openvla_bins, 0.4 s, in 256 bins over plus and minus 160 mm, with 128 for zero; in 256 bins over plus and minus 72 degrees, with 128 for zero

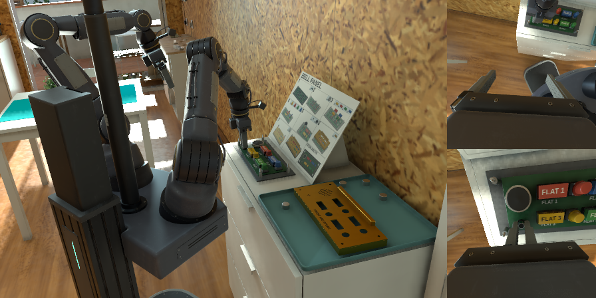R 81 -20 1550, 14 89 44, 23 40 -89, 13. L -201 -245 1419, 35 80 49, 31 39 -87, 110. Base. Camera 1493, -7 -90 -43

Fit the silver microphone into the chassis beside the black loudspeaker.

128 127 128 128 128 128 64 128 128 128 128 128 128 255 128 128 128
